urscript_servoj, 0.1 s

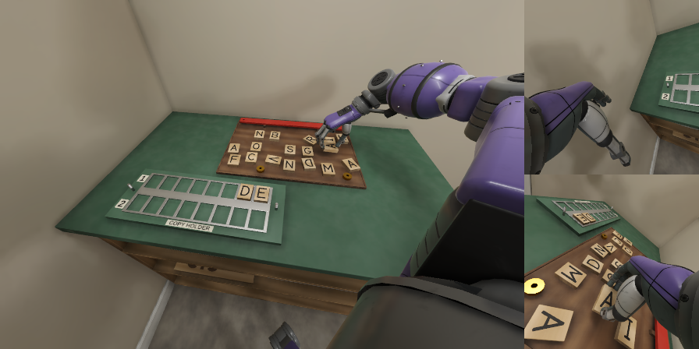R joints 103 91 -92 64 136 -70 -88, 386 -571 58, 0 0 -100, 66 75 1, 41, tips 15 18 124, 23 74 125, 6 75 125, -10 40 61. L joints 83 39 -16 114 47 -115 30, 526 251 247, 0 0 -100, -100 0 0, 96, tips 15 12 123, 21 -106 124, 4 -106 125, -13 -107 122. Torso joints 417. Base. Head -40 47. Camera 152 -52 448, 52 -44 -73, -64 -76 0
servoj([1.7892, 1.5821, -1.6036, 1.1176, 2.3810, -1.2187, -1.5379]) # right
rq_move(146) # right
set_thumb([0.015, 0.018, 0.124]) # right
set_index([0.023, 0.074, 0.125]) # right
set_middle([0.006, 0.075, 0.125]) # right
set_ring([-0.010, 0.040, 0.061]) # right
servoj([1.4454, 0.6775, -0.2845, 1.9819, 0.8171, -2.0096, 0.5209]) # left
rq_move(0) # left
set_thumb([0.015, 0.012, 0.123]) # left
set_index([0.021, -0.106, 0.124]) # left
set_middle([0.004, -0.106, 0.125]) # left
set_ring([-0.013, -0.107, 0.122]) # left
set_torso([0.417])
set_base([0.000, 0.000, 0.0000])
set_head([-0.7005, 0.8218])

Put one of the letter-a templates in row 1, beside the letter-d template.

servoj([1.7893, 1.7054, -1.5471, 1.4596, 2.2356, -0.9976, -1.1497]) # right
rq_move(186) # right
set_thumb([0.016, 0.038, 0.120]) # right
set_index([0.022, 0.065, 0.123]) # right
set_middle([0.006, 0.064, 0.122]) # right
set_ring([-0.010, 0.040, 0.059]) # right
servoj([1.4454, 0.6773, -0.2848, 1.9808, 0.8166, -2.0087, 0.5203]) # left
